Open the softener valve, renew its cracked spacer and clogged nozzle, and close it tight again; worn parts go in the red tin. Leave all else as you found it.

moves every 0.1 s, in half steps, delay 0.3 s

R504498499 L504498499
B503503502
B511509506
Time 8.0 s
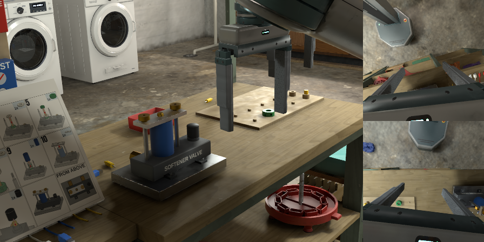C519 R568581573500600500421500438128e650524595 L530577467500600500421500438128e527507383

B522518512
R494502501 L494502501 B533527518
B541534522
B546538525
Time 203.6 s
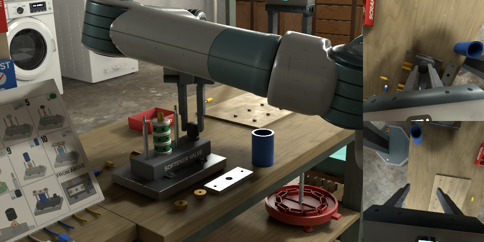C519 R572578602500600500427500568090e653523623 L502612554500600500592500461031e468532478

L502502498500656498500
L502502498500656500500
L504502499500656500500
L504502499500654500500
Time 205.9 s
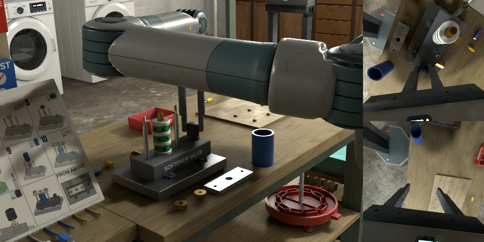C519 R572578602500600500427500568090e653523623 L502612555500600500401500512031e466542477

hold
L500498498500496500500
L500500498500466500500
L501502496500422500500
L501502496500386500500
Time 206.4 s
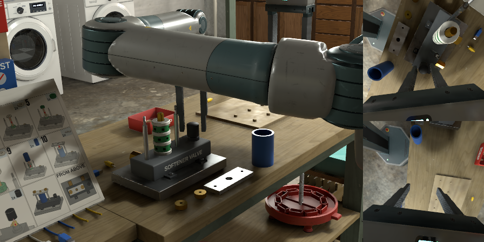C519 R572578602500600500427500568090e653523623 L502612555500600500401500512044e466542477

L501500496500366500500
L501498496500358500500e500490498
L500498498500354500500
L500498498500354500500
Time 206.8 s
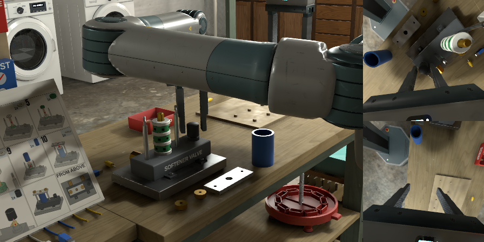C519 R572578602500600500427500568090e653523623 L502612555500600500404500473044e466542478

L500498498500354500500
L500498498500354500500e502488500
L501500496500354500500
L501498496502354500500
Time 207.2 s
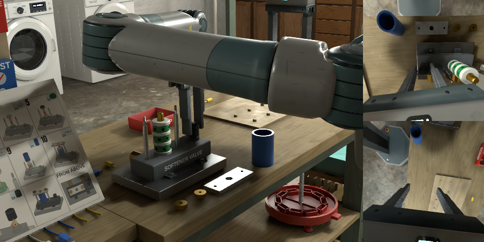C519 R572578602500600500427500568090e653523623 L502612555500600500450500413044e466540478

L500498498502354500500
L500498498502354500500e504484503
L501498496500354500500
L501498496500354498500
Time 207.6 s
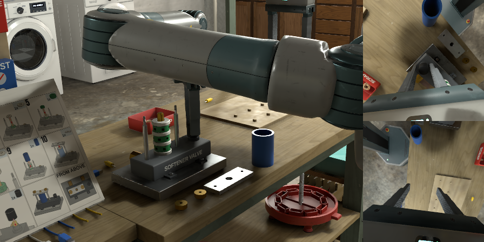C519 R572578602500600500427500568090e653523623 L503612555500600500526500403044e467538478

L500498498500352498500
L498498498500352500500e502484498
L498498498500354500500
L500498498500354500500
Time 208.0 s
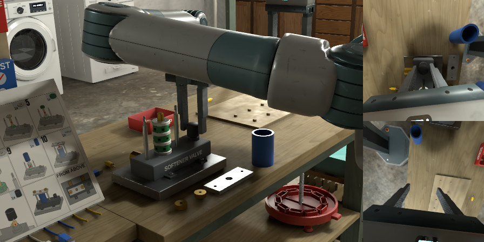C519 R572578602500600500427500568090e653522623 L503612555500600500587500450044e467535478

L501498496500354500500
L501498496500354500500e506480503
L500498498500354500500
L500498498500354500500
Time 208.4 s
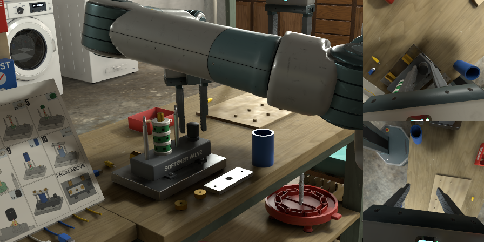C519 R572578602500600500427500568090e653523623 L502612555500600500597500526044e467533478

L501498496500354500500
L501498496500354500500
L501498496500354500500e509476506
L500498498500354500500
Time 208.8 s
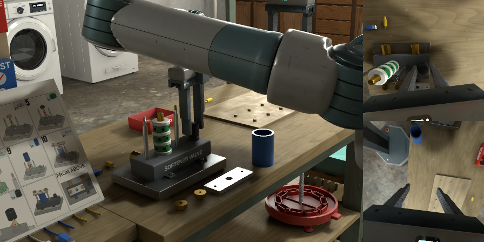C519 R572578602500600500427500568090e653522623 L502612555500600500550500587044e468530478

L500498498500356500500
L500498498500388500500
L501498496500430500500
hold
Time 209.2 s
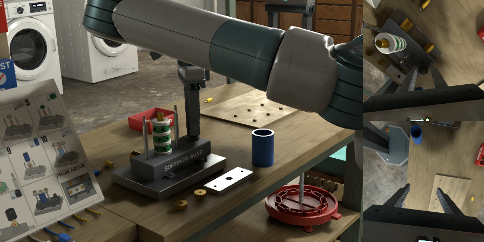C519 R572578602500600500427500568090e653522623 L502612555500600500474500597044e469526478

L501498496500490500460
L500498498500498500460
L500498498500500500465
hold
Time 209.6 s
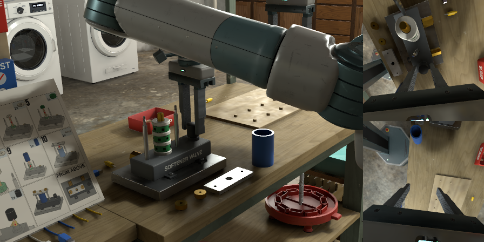C519 R572578602500600500427500568090e653522623 L503612555500600500439500579044e470523478

hold
L501500496500514500500
L501500496500532500500
L501500496500568500500
L500502498500604500500
L500500498500630500500
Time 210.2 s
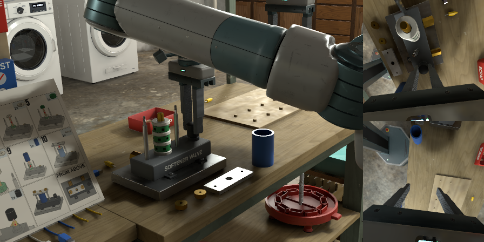C519 R572578602500600500427500568090e653522623 L502612555500600500439500580031e470523478

L500500498500644500500e494526501
L500500498500650500500
L500500498500652500500
L500500498500654500500
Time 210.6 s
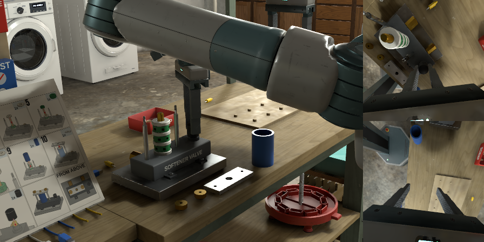C519 R572578602500600500427500568090e653522623 L503612555500600500481500598031e469526478

L500500498500654500500
L500500498500654500500e496522501
L500500500502654500500
L500500500502654500500
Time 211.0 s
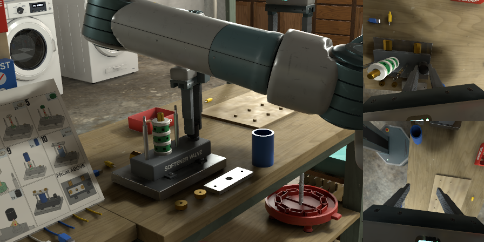C519 R572578602500600500427500568090e653523623 L502612555500600500557500582031e468530478

L500500500502654500500
L500500500502654500500
L502500500502654500500e498518502
L502500500502654500500
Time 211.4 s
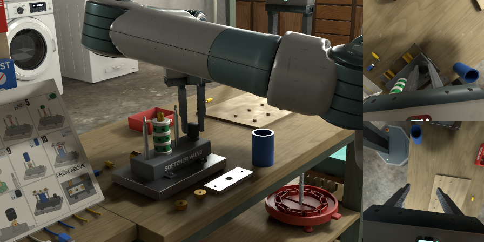C519 R572578602500600500427500568090e653523623 L502612554500600500599500513031e467533478

L502500500502654500500
L502500498502654500500
L502500498500654500500
L502500498500654500500
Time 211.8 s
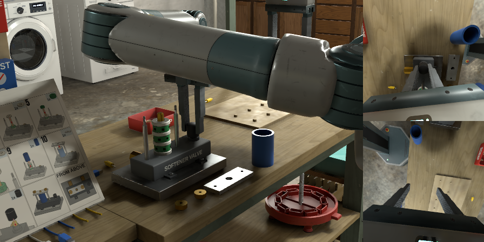C519 R571578602500600500427500568090e653523623 L502612554500600500577500436031e467536477

L502500498500654498500e499516504
L502500498500652498500
L502500498500652498500
L503500496500654498500
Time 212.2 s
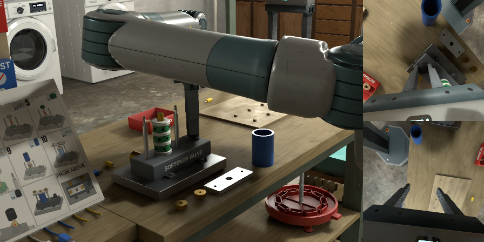C519 R571578602500600500427500568090e653523623 L502612555500600500506500400031e466539477

L503500496500654498500
L503500496500654500500e500512502
L503500496500650500500
L503500496500616500500
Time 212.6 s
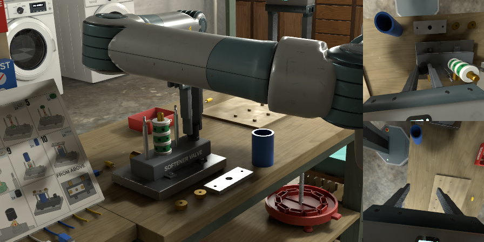C519 R572578602500600500427500568090e653522623 L502612555500600500431500428031e466540478

L503498496500572500500
hold
hold
hold
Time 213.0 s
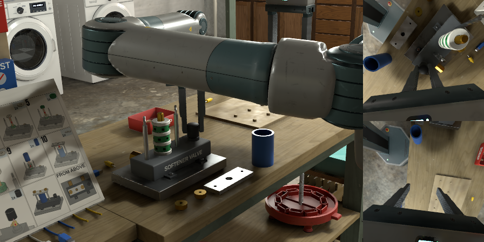C519 R572578602500600500427500568090e653523623 L502612555500600500400500498031e466542478

hold
L501498496500500498513
hold
hold
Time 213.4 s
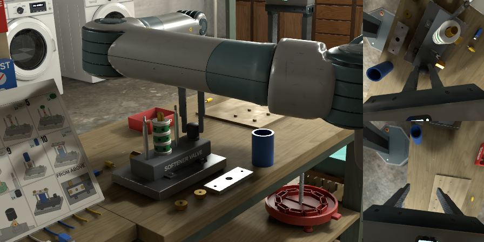C519 R571578602500600500427500568090e653523623 L502612555500600500401500512031e466542478

hold
L500500498500496500500
L500500498500464500500
L500498498500422500500
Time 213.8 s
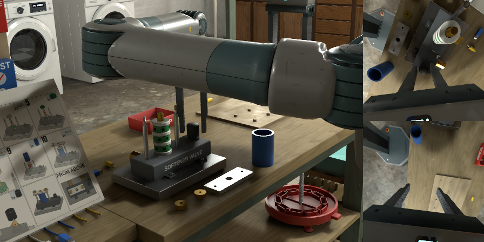C519 R572578602500600500427500568090e653523623 L502612555500600500401500513044e466543477

L501498496500386500500
L501498496500366500500e503490505
L501498496500358500500
L500498498500354500500
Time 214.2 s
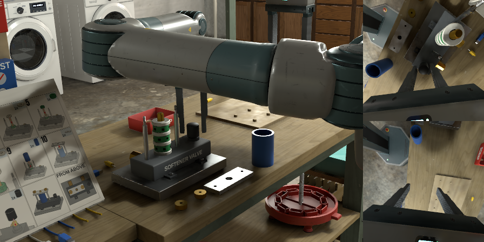C519 R572578602500600500427500568090e653523623 L502613555500600500400500498044e466543477

L500498498500354500500
L500498498500354500500e502486500
L500498498500354500500
L501498496500354500500
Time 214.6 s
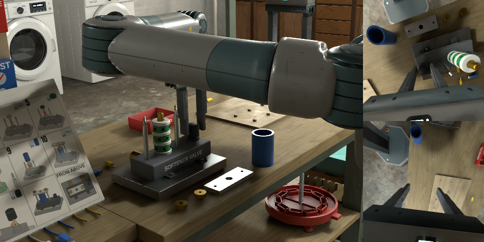C519 R572578602500600500427500568090e653522623 L502613555500600500427500431044e466541477

L500498498500354498500
L500498498502354498500
L498498498500352500500e502488500
L501498496500352500500
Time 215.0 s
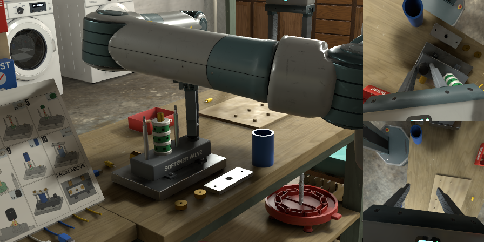C519 R572578602500600500427500568090e653522623 L503613555500600500497500400044e466539478

L501498496500354500500
L501498496500354500500e504480501
L500498498500354500500
L498498498500354500500
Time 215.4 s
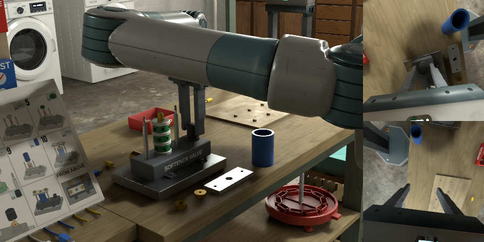C519 R571578602500600500427500568090e653522623 L502613555500600500569500427044e467537478

L500498498500354500500
L501498496500354500500
L501498496500354500500
L500496498500354500500e506476501
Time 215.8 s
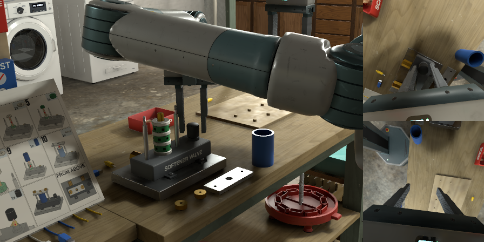C519 R572578602500600500427500568090e653523623 L502612555500600500600500497044e467533478

L500498498500354500500
L500498498500352500500
L501498496500352500500
L501498496500354500500
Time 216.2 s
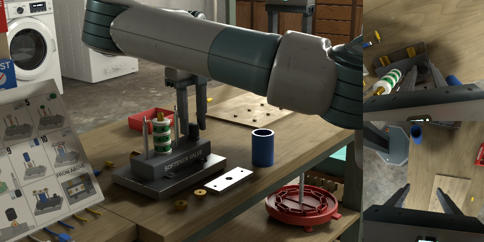C519 R572578602500600500427500568090e653522623 L502613555500600500573500568044e468531478

L501498496500354500500
L500498498500356500500
L500498498500388500500
hold
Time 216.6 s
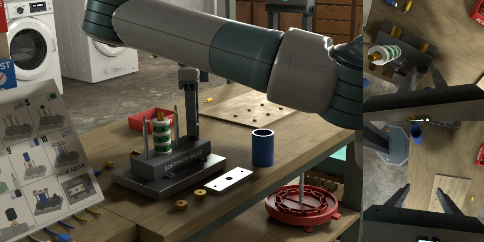C519 R572578602500600500427500568090e653522623 L502612555500600500503500600044e469527478

L501498496500470500500
L500498498500490500460
L500498498500496500460
L500498498500500500465
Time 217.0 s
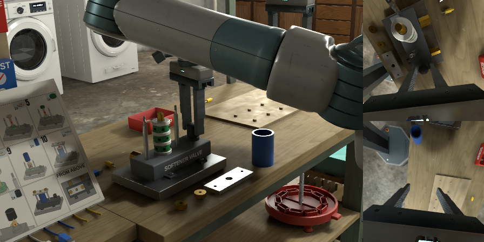C519 R572578602500600500427500568090e653522623 L502613555500600500442500582044e470525478

L500498498500500500500
hold
L500500498500514500500
L500500498500532500500
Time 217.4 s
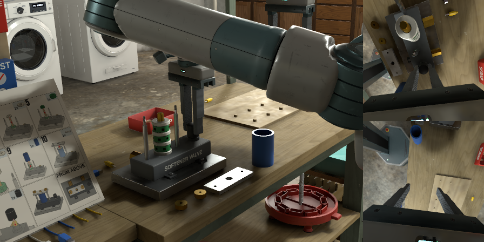C519 R572578602500600500427500568090e653522623 L502612555500600500439500579031e470524478

L501500496500568500500e498510502
L500500498500602500500
L500500498500630500500
L500500498502644500500
L500500498502652500500
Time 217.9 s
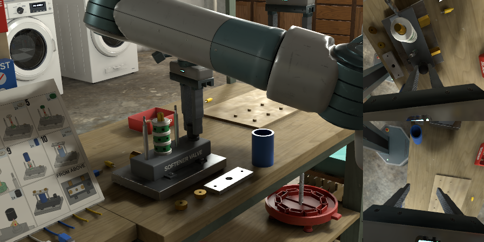C519 R572578602500600500427500568090e653522623 L502613555500600500450500587031e470525478

L500500498502654500500
L500500498502654500500e494524499
L500500498502654500500
L500500498502654500500
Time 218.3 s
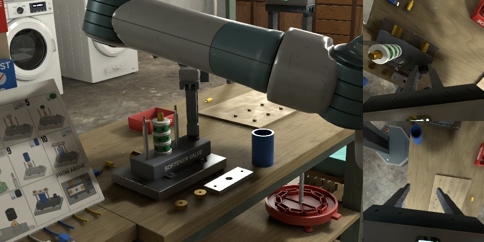C519 R572578602500600500427500568090e653522623 L503613555500600500520500598031e469528478

L500500500502654500500
L500500500500652500500
L500500500500652500500e497522504
L502500500500654498500
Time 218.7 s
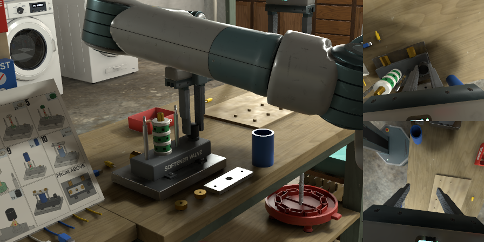C519 R572578602500600500427500568090e653523623 L502613554500600500586501552031e468532478

L502500500500654498500
L502500498500654498500
L502500498500654498500e498518502
L502500498500654498500
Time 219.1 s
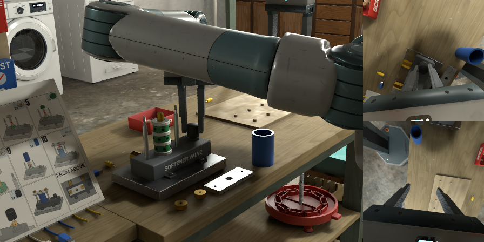C519 R571578602500600500427500568090e653522623 L502613554500600500596500473031e467535478

L502500498500654500500
L502500498500654500500
L502500498500654500500
L502500498500654500500e500512502
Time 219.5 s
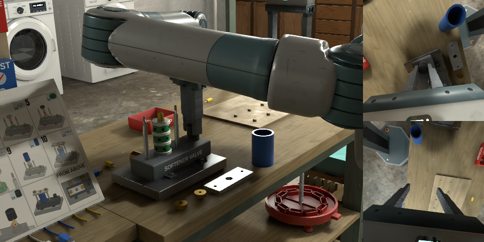C519 R571578602500600500427500568090e653522623 L502613555500600500545500411031e466537477

L502500498500654500500
L503500496500654500500
L503500496500654500500
L503498496500654500500
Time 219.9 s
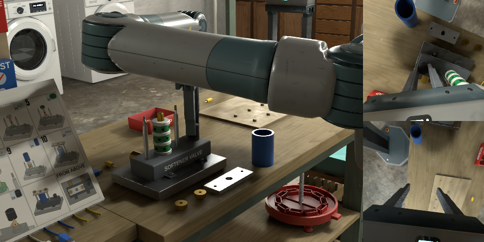C519 R571578602500600500427500568090e653522623 L502613555500600500465500406031e466540477

L503498496500650500500
L503498496500616500500
L503498496500572500500
hold
